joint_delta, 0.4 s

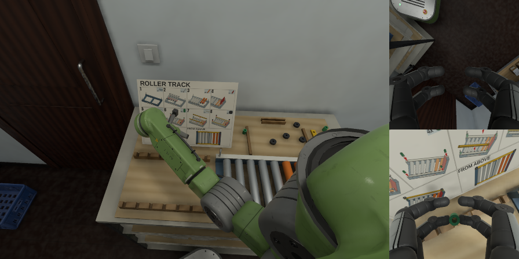R joints -17 -16 75 43 118 112 -60, 558 -171 992, 29 -37 -88, -80 -60 0, 12, tips 18 -14 130, 18 14 130, -18 14 130, -18 -14 130. L joints 45 -8 68 57 111 158 -11, 380 502 1031, 0 0 -100, -23 97 0, 32, tips 19 24 131, 18 -23 131, -18 -24 131, -18 24 130. Torso joints 812. Base. Head -26 52. Camera 98 -34 1652, 55 -27 -79, -44 -90 0

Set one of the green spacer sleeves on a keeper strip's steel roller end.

R501502499499501499500499t500500500i500500500m500496499r500504499 L499501500500500500501501t500500500i500500500m500500500r500500500 B497493495 E501500
